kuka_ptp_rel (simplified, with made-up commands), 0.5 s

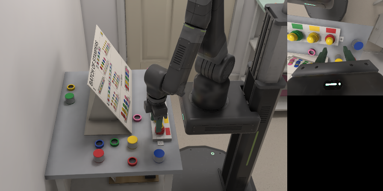R joints -47 27 126 0 27 34, 294 154 89, 0 0 -100, -21 98 0, 54. Torso joints 469. Base. Camera 385 1047 1013, -4 -75 -66, -100 5 0

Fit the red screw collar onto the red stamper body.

PTP_REL {A1 -1.28, A2 11.35, A3 -17.11, A4 -0.23, A5 5.94, A6 -42.23}
